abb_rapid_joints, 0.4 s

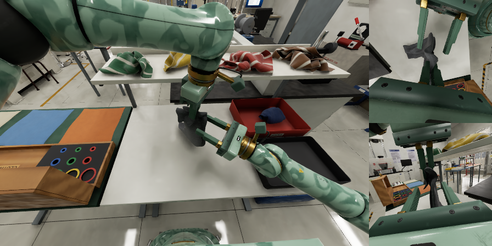R joints 19 53 -38 134 -146 0 -174, 431 -82 205, 55 82 14, 82 -57 8, 55. L joints 125 0 -102 86 144 -103 -11, 453 -47 237, 6 9 -99, -83 56 0, 6. Torso joints 273. Base. Head -3 48. Camera 172 -4 506, 67 -3 -74, -5 -100 0
T_ROB_R: MoveAbsJ [18.8,52.6,-38.2,133.6,-145.6,0.2,-173.6], vmax, fine, tool0;
T_ROB_R: g_MoveTo 55.3;
T_ROB_L: MoveAbsJ [125.5,-0.1,-102.5,85.7,144.4,-102.7,-10.6], vmax, fine, tool0;
T_ROB_L: g_MoveTo 6.0;
Set_torso [272.8];
Set_base [0.0,0.0,0.0];
Set_head [-2.9,47.9];

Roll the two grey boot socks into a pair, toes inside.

T_ROB_L: MoveAbsJ [125.6,-5.7,-102.0,83.2,144.9,-101.9,-8.0], vmax, fine, tool0;
T_ROB_L: g_MoveTo 4.1;
Set_base [0.0,0.1,0.0];
Set_head [-3.1,48.0];
